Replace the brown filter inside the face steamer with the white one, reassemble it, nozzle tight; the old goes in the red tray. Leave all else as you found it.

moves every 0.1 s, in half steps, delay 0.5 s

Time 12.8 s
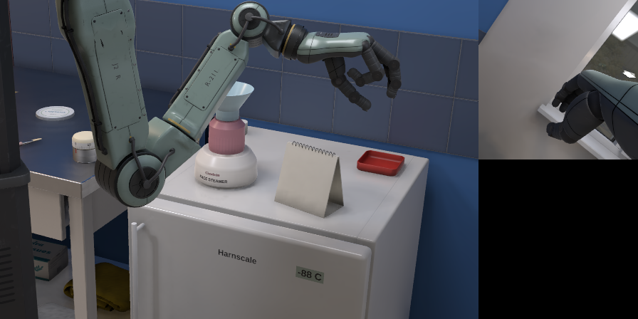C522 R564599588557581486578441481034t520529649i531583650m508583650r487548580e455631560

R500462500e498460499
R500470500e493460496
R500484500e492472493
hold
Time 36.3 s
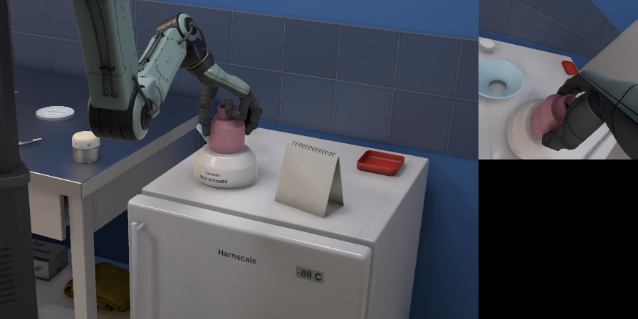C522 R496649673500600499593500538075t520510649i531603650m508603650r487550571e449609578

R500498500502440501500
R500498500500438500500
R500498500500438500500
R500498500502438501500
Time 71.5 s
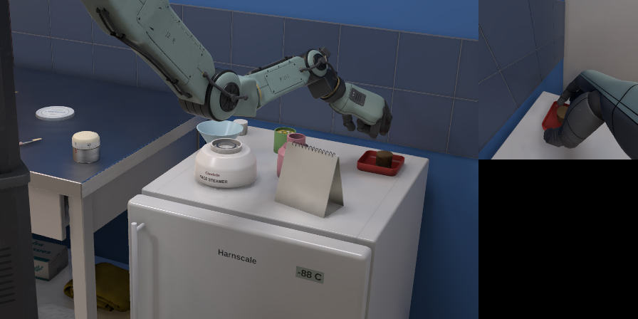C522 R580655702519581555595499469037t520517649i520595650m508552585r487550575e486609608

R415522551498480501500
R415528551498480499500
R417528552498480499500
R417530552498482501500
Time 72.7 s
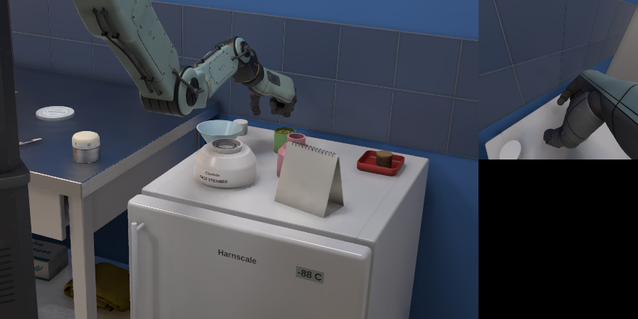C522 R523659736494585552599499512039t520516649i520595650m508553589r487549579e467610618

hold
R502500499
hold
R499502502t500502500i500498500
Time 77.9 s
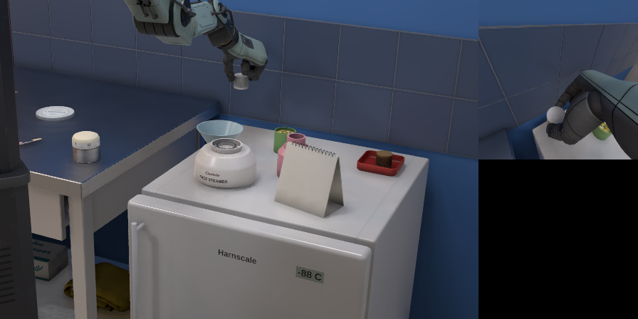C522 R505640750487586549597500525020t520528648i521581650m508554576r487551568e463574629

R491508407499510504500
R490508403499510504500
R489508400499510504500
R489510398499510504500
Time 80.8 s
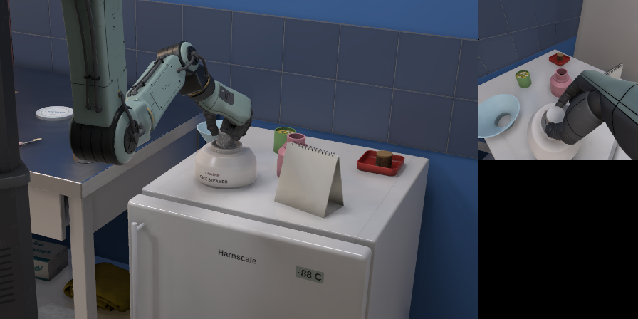C522 R496652672492586551599510498020t521528648i521581650m508554576r487551568e445613558

R496512501
R498512499
R498512499
R498514499
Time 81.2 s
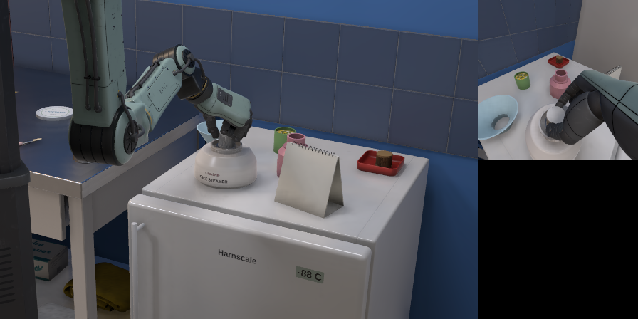C522 R497653672498586551600504497020t521528648i521581650m508554576r487551568e445613558

hold
hold
R500506500498498501500t501516497i502484496
R500500500t500505499i500495499
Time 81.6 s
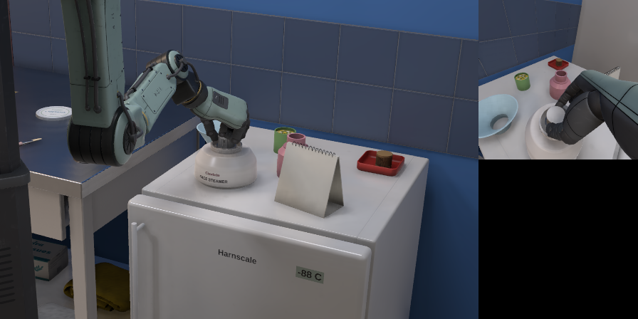C522 R496654672502586551600500497020t521528648i521581650m508554576r487551568e444613557

Rt500499500i500501500
R498500501500502500500
hold
R500498500t500499500i500500499
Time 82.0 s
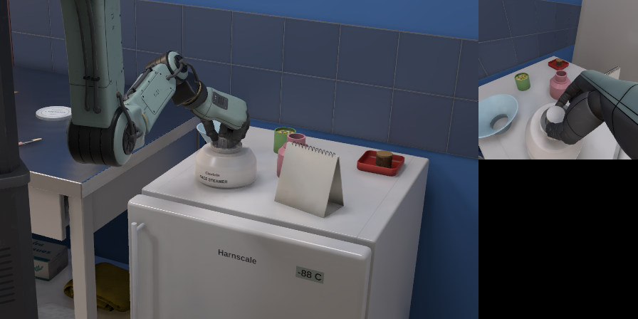C522 R496654672502586551600500498020t521528648i521581650m508554576r487551568e444613557

R500482500t500497500i500502500
R502464501t499492500i499508500m500499504r500499504
R505458506t499490500i499511500m500500507r500499506
R511464512t499489500i499511500m500500507r500499506
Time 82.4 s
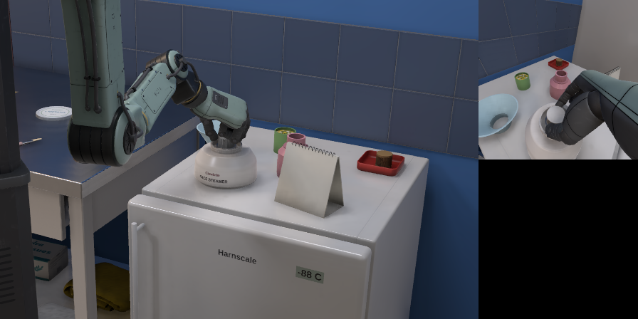C522 R496654672502586551600500497023t521527648i521584650m508554576r487551568e444613557

R525480529t500490500i500510500m500500507r500499506
R540494548502502501500t500490500i500510500m500499506r500498505
R555508565502504501500t500494500m500499505r500499504
R563516576502506499500
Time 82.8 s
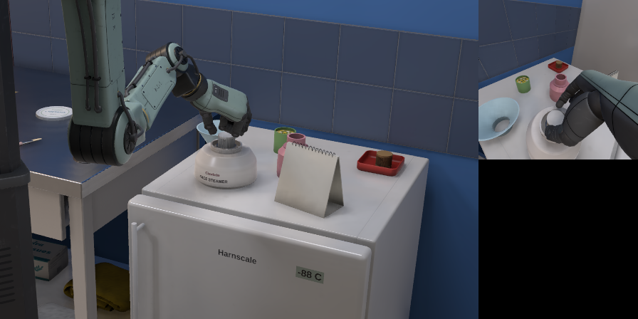C522 R496649673502586551600500497031t520521649i520589650m508553579r487551570e444613557

R566522577502506499500
R566526577502504499500r500500501
R564528572504504499500
R559530568504504499500
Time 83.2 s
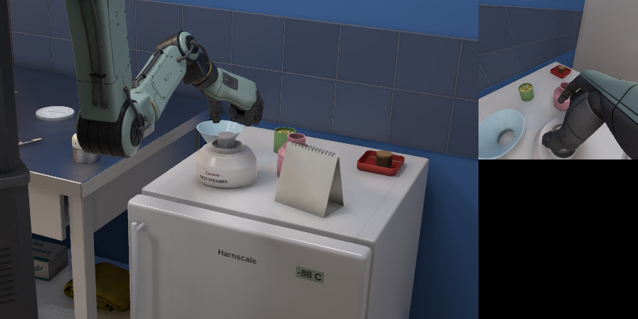C522 R503646680502586551600500497050t520508649i519603650m508553588r487549578e446612565

R554528563502506499500
R549526557t500501500
R542522548502504501500
R531516537
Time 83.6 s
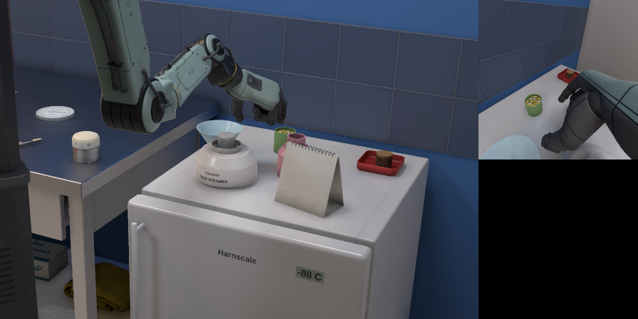C522 R517651698504585552600500493052t520507649i519605650m508552589r487549579e454607583

R520510523
hold
hold
hold
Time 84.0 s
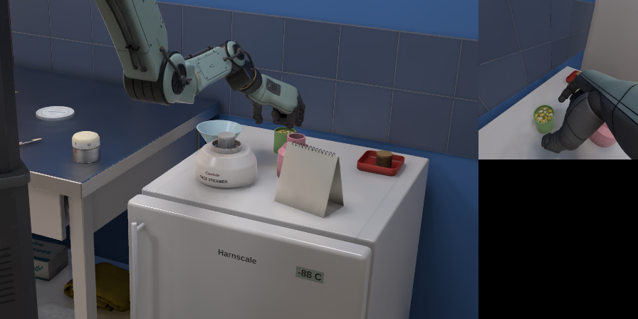C522 R529657711505584554600500490052t520507649i519605650m508552589r487549580e462599600

R500500500
Rt500499500i500501500
Rt500496501i502506501m499501511
Rt500489501i506510501m498509534
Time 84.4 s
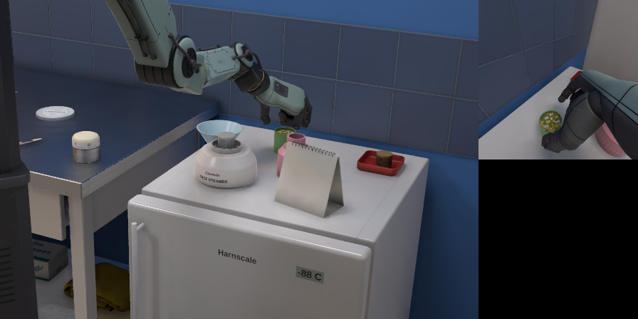C522 R533659716505584554599501489052t520508649i519605650m508552589r487549580e466593607

Rt500484500i509516500m499541554
Rt500485498i507510499m501567544
Ri505509498m502559521
Rm502533503
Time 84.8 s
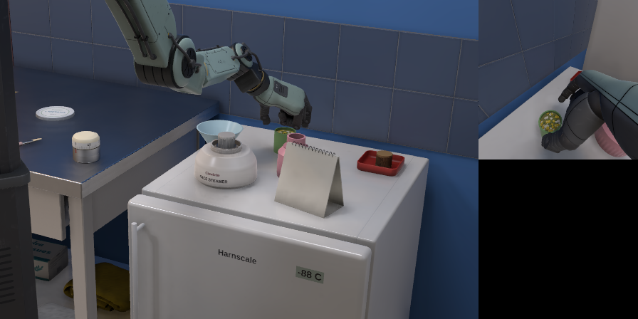C522 R533659716506584554599500489053t520507649i519605650m508552590r487549580e466593607

Rm500512500
Rm500504500
hold
R499504502t500507501i500494501m500497500
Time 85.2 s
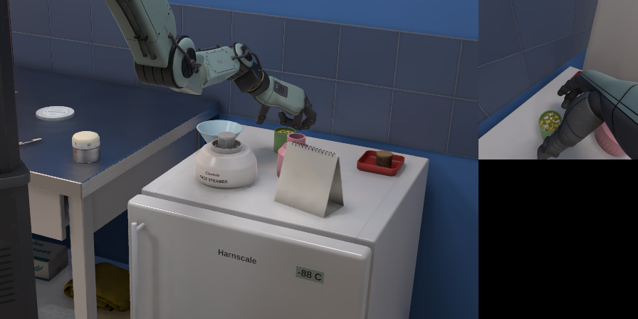C522 R533659716506584554599500489105t519489648i529621650m507605649r487549580e466593607

R501516504t500511501i500490501m500493500
R500526506t500512501i500489501m500490500
R500530508t500511500i500490500m500489500
R501530509t500510500i500490500m500489500
R501526509t500511500i500490500m500490500
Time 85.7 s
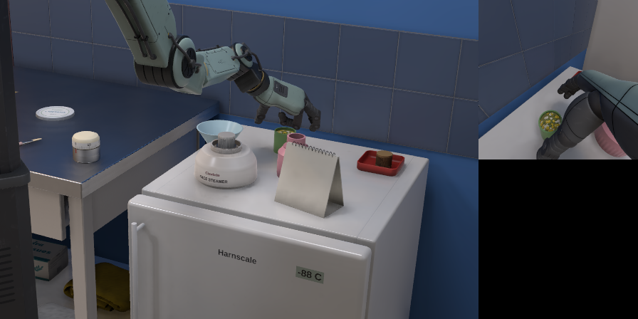C522 R533659716506584554599500489115t519487647i530625649m508626650r487549580e466593607

R500522506t500506500i501490500m500490500
R500520506t500504500i501496500m500495500
R501516504t500503500i500497500m500495500
R499508502t500501500m500499500
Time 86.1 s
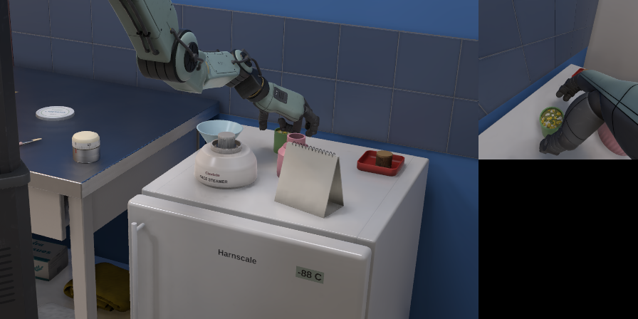C522 R533664717505584554599500489093t520501649i530612650m508615650r487549580e467590611

Rt500508500i499495500m500496500r500500498
Rt500501500i500499500m500498500r500499500
Rt500506500i500497500m500496500r500500499
Rt500501500m500498500r500500501
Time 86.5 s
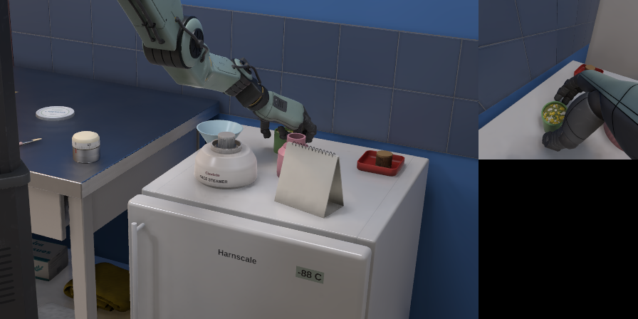C522 R533669719506584554599500489072t520511649i531600650m508603650r487549580e470585617

Rt500504500i500495500m500495500
R500500500500502500500t500504500i500495500m500495500
Ri500495500m500495500
Rt500504500i500495500m500495500
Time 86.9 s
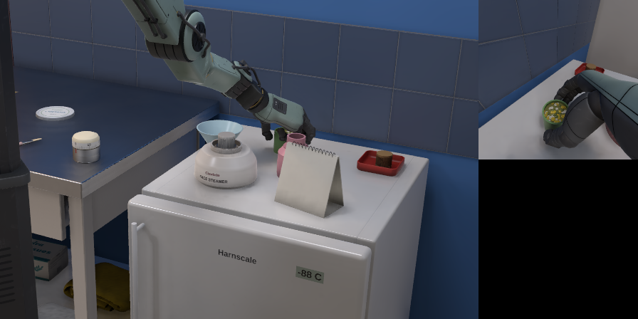C522 R533670719506584554599500489063t520516649i530597650m508599650r487548579e470583618

Rt500499500i500499500m500495500
Ri500499500m501500500
Rt500506499i500497499m500499499r500500499
R500500500501498498500t501514498i500494499m500496499r500500496
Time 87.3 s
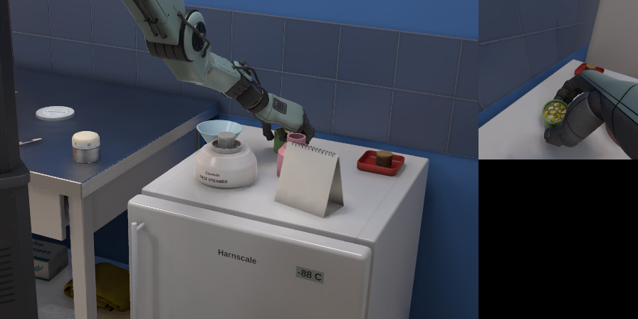C522 R533671719506584554599500489055t520519649i530593650m508594650r487548580e470583619

Rt501517497i499492498m500493498
Ri499492499r500500496
Rt501516498i499491499m500492499r500500497
Rr500500497
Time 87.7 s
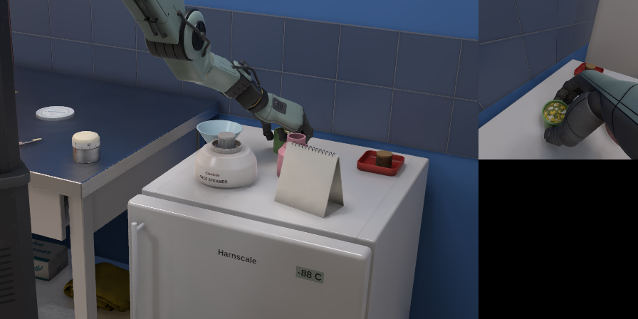C522 R533670719506584554599500488053t520518649i531591650m508590650r487548580e470583619

R500494500t501515498r500501497
R500480500
R501468498m500493498r500501497
R500464500
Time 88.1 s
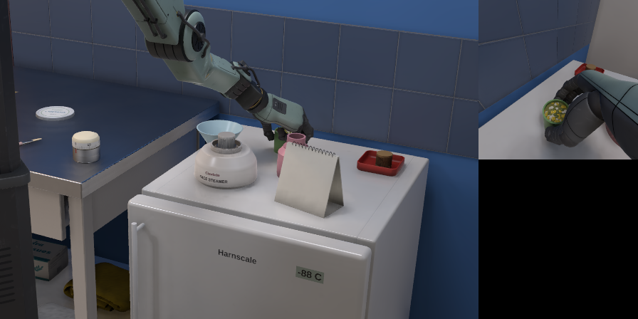C522 R533670719506584554599500489049t520522648i531590650m508590649r487549575e470583618

R500472500r500501497
hold
R500498500
Rr500501499
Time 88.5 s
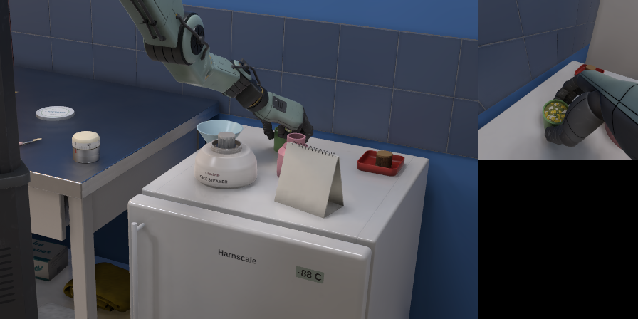C522 R533669719506584554599500489049t520521649i531589650m508590650r487549572e469585616

hold
R497496495
R490488486
R479480475
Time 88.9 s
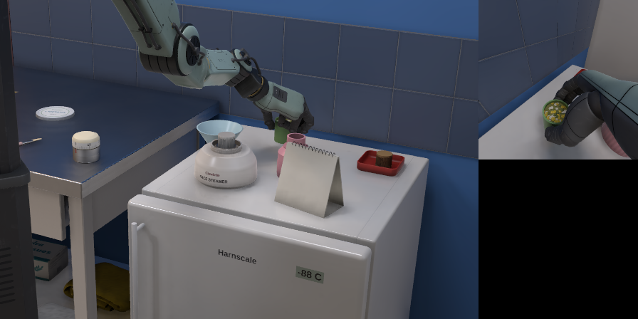C522 R533663719506584554599500489049t520521649i531589650m508590650r487551568e468588613

R471474464500498500500
R469470459
R466466454499498502500
R461464450499496502500
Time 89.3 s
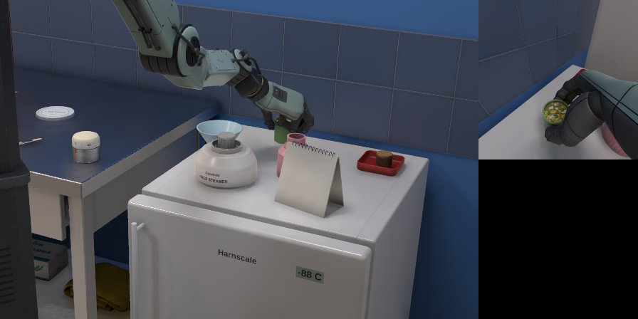C522 R533663719506584554599500489049t520521649i531589650m508590650r487551567e468589612

R458462447498496499500
R452456439498496499500
R447452434
R446454431500496500500
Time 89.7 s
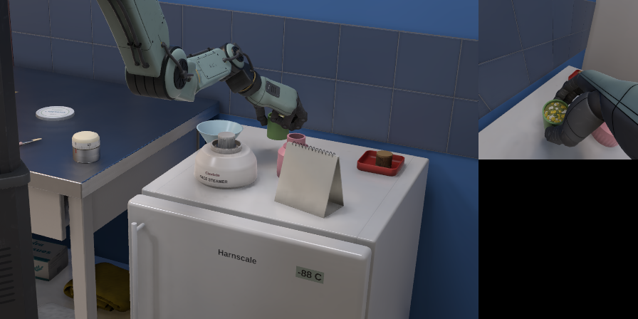C522 R527657712506584554600500490049t520521649i531589650m508590650r487551567e462598601

R444460430498496499500
R443470428498496501500
R443482428
R450494439500496500500
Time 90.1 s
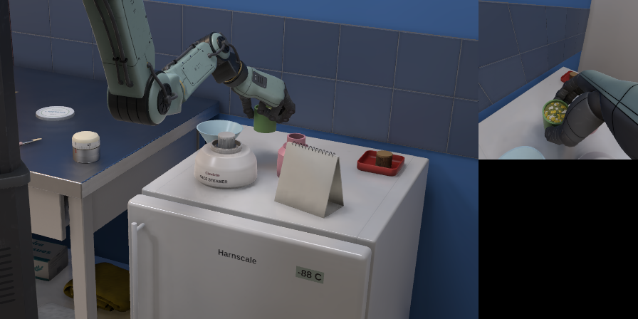C522 R517648699504584554600500493049t520521649i531589650m508590650r487551567e455606586

R462502453
R478512470498498501500
R490520486
R495514496
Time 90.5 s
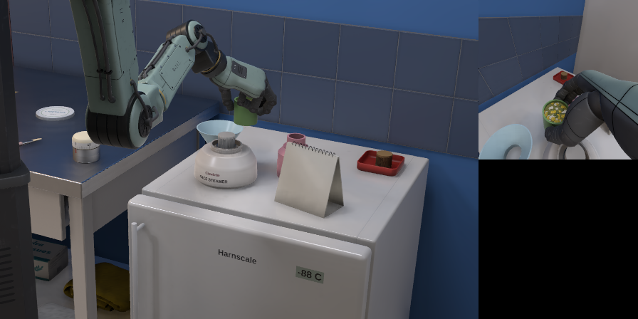C522 R505639684503585553600500495049t520521649i531589650m508590650r487551567e448611570

hold
hold
R501514498t502516498
R500528500
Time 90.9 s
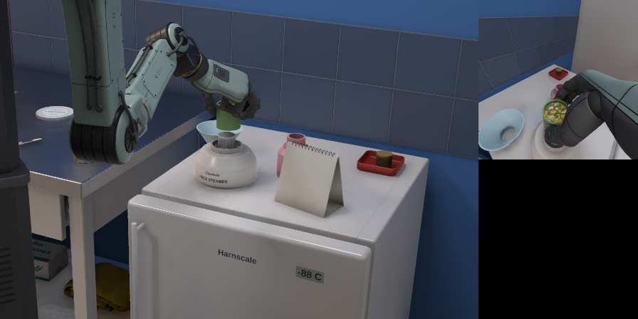C522 R496639673502585553600500497049t520521649i531589650m508590650r487551567e444613559

R500534500
R500536500
R500528500
R500520500
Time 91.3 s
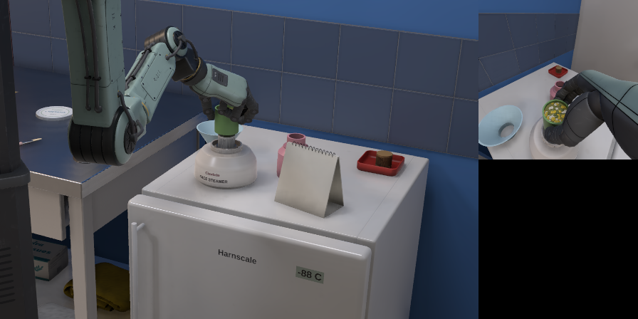C522 R496641672502585552600500497049t520521649i531589650m508590650r487551567e444613558

R500516500
R500514500
hold
hold
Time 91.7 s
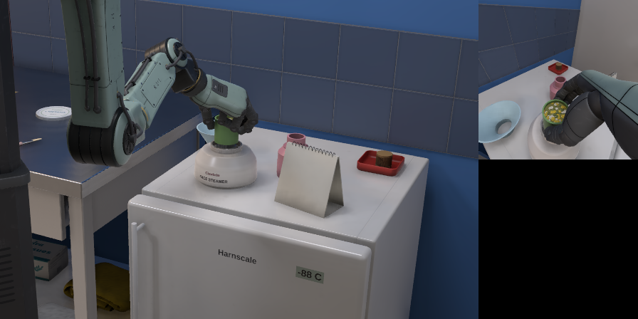C522 R496648672501585552600500497049t520521649i531589650m508590650r487551567e444613556

Rt500512498i499494499m499495498
R500504500t500504500i500498500m500498500
Rt500499500i500501500m501500500
Rm500501500
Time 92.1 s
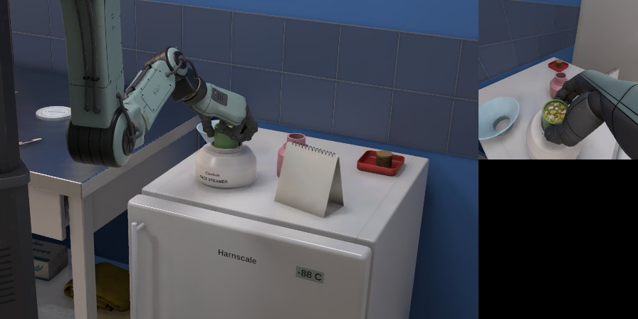C522 R496652672502585552600500497049t521521649i531589650m508590650r487551567e444613556

R500502500i500501500m500501500
R500498500t500499500i500501500m500501500
R500480500t500497500i500503500m500503500
R500460500t499494500i500507500m500507500r500499503
R502446501t499492500i500509500m500509500r500499506
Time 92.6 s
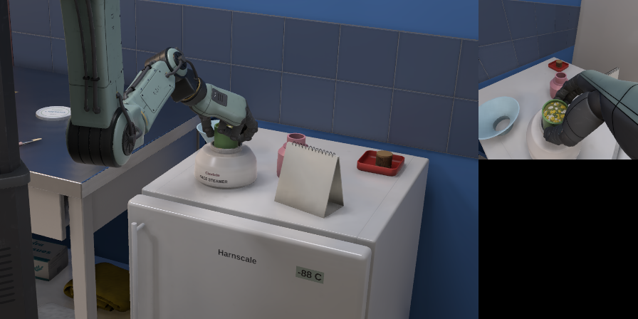C522 R496652672502585553600500497052t521519649i531591650m509590650r487551567e444613556

R506442502498496499500t499491500i500510500m500510500r500499506
R524448505491482495500t499490500i500510500m500510500r500499507
R543460511486468491500t499490500i500510500m500510500r500499506
R555476513483460488500t500490500i500509500m500510500r500499505
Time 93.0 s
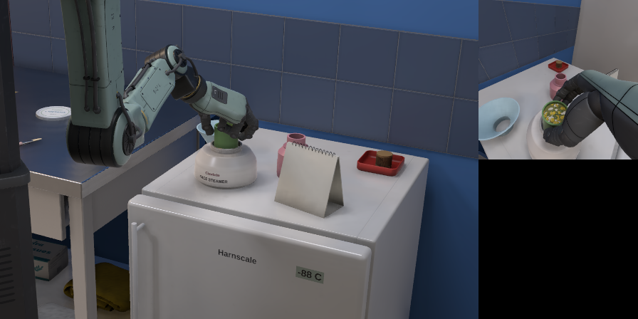C522 R496649672502585552600500497057t521517649i531593650m508593650r487551567e444613556

R559486514483458488500
R559496514481456488500t500497500
R560510514479454487500
R560520514479454485500
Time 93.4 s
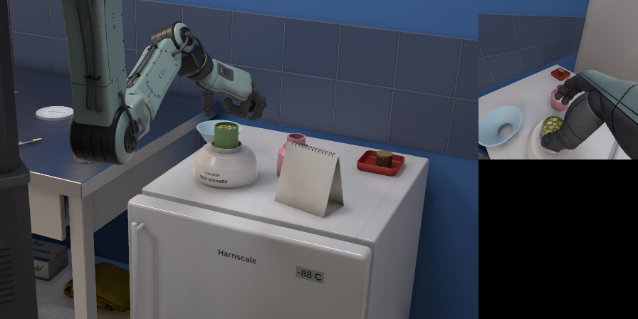C522 R499638673499587548600498507081t520506649i531606650m509606650r487550576e445613559

R562528515479452485500
R564532516479452485500
R564536516477452485500
R562540515477450487500
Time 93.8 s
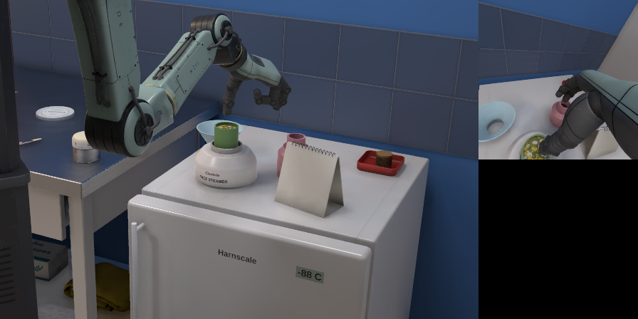C522 R511636675493594534591493540097t519498649i531613650m509614650r487549579e450612566

R555534513481456488500
R539524508486468490500
R522514505492482493500
hold
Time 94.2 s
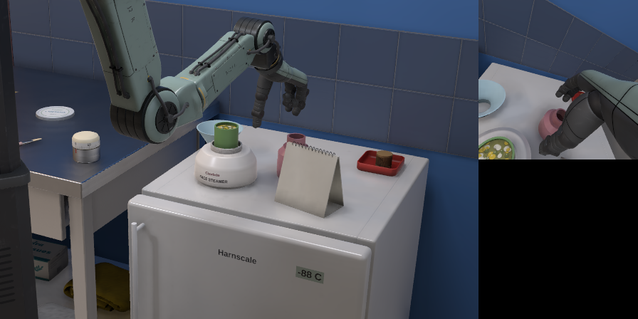C522 R526643678494599515570493571097t519498649i531613650m509614650r487549580e460608576

hold
R498500499500500500500
hold
hold
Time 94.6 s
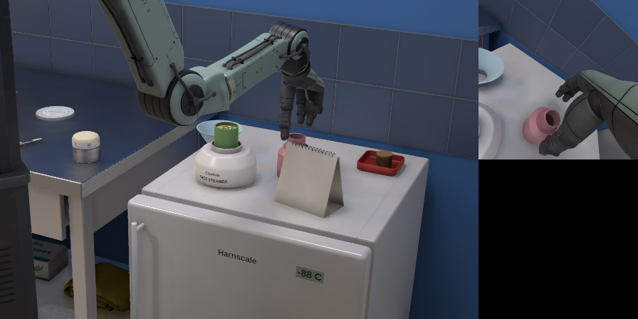C522 R537649680499600501546500589097t519498649i531613650m509614650r487549580e471603585

R500516500t500502500i500499500m500499500
R500532500t500501500i499500500
R498548499t500506501i499497500m500496500r500500498
R498554499t500500499i500499500m500499500r500499500
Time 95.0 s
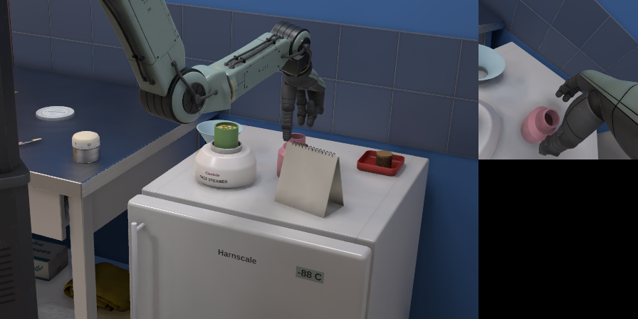C522 R537650680500600500544500590097t519498649i531613650m509614650r487549580e472602586

R498552499t500502500m500498500
R500546500t500507500i500497500m500496500r500500498
R500538500t500499500i500501500m500501500r500500501
R500528500
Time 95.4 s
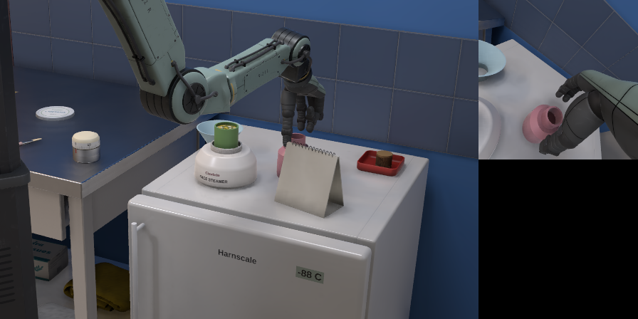C522 R537654680500600500544500590095t519499649i531613650m509613650r487549579e472602586

R500516500
hold
hold
hold
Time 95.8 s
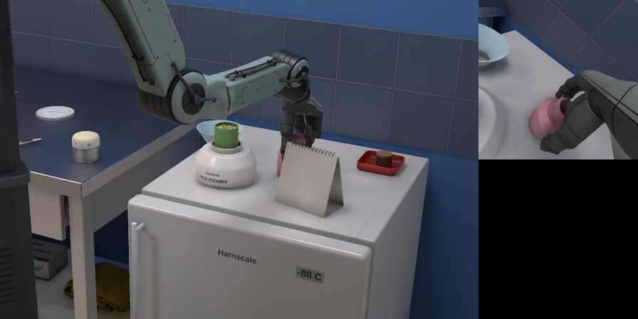C522 R536666680499600500544500590086t520505649i531610650m508609650r487548578e472602586

Rt500502500i500498500m500497500
Rt500503500i500497500m500495500
Rt500503500
Rt500503500i500497500m500495500
Rt500503500i500497500m500495500
Rt500503500i500497500m500495500
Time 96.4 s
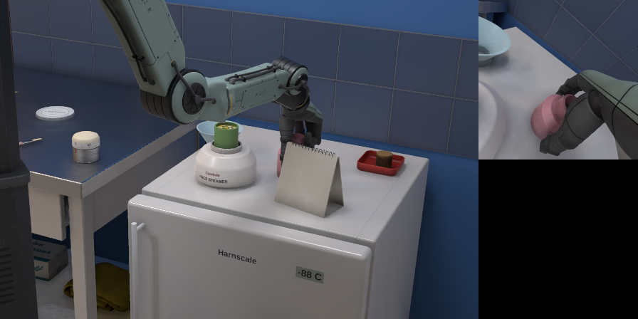C522 R537669680500600500545500590093t519500649i531612650m509612650r487548580e472602586

Rt500503500i500497500m500495500
Rt500498500i500497500m499500500
Ri500497500m500501500
Rt500499500i500497500
